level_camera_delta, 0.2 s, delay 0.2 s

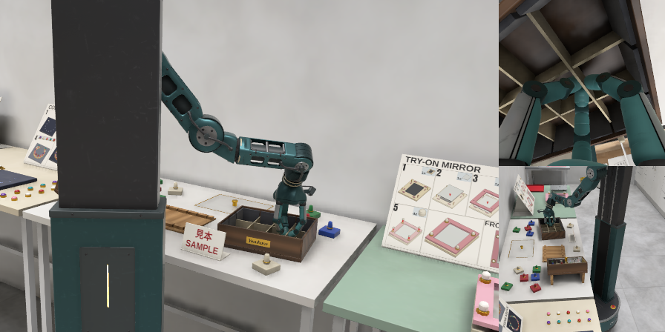R 138 497 1282, -2 99 -10, 16 -10 -98, 3, tips 0 -9 151, 11 6 151, -7 4 150. Base. Camera 538, 1 23 97, 100 -6 0

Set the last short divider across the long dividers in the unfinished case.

R499466501500500500523t500487502i508504501m489507502 B500500500
